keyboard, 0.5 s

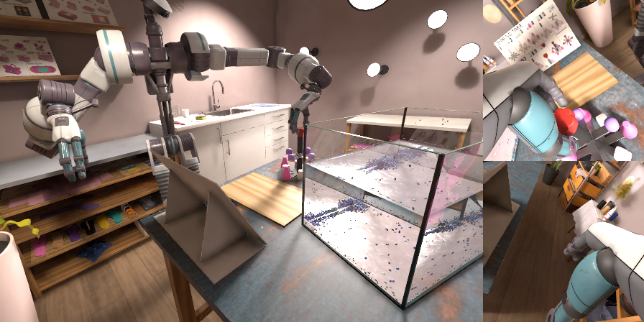R -525 218 643, 0 100 0, 47 0 -88, 119, tips 21 -14 152, 30 130 154, 6 130 155. L 268 232 1045, 0 100 1, 78 -1 62, 58, tips 21 -19 154, 30 -97 154, 6 -97 155. Camera 470, -2 34 94, 100 7 0

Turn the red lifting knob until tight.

L> a2 s1 q39
